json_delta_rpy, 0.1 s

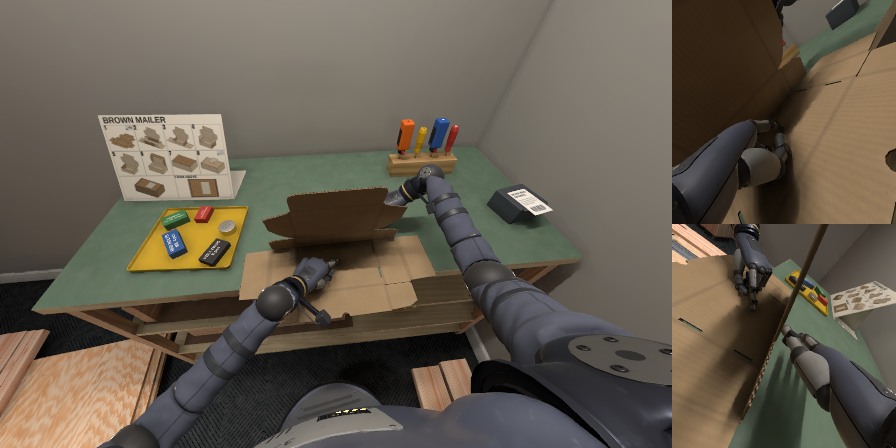R 571 -271 906, 1 10 -100, 17 98 10, 31, tips 63 103 70, 27 144 97, 4 154 102, -18 145 97, -40 120 88. L 440 -56 865, 23 -22 -95, -71 63 -32, 0, tips 32 -78 95, 29 -116 119, 6 -40 64, -10 -38 59, -22 -38 55. Base. Head -13 49. Camera 123 -16 1475, 64 -15 -75, -23 -97 0

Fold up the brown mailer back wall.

{"right": {"position": {"x": 4.8, "y": -15.7, "z": -5.2}, "rotation": {"roll": 1.3, "pitch": -0.8, "yaw": -3.5}, "grip": 0.35, "thumb": {"thumb_x": 0.7, "thumb_y": 0.5, "thumb_z": -1.2}}, "left": {"index": {"index_x": -0.7, "index_y": 2.9, "index_z": 0.2}}}
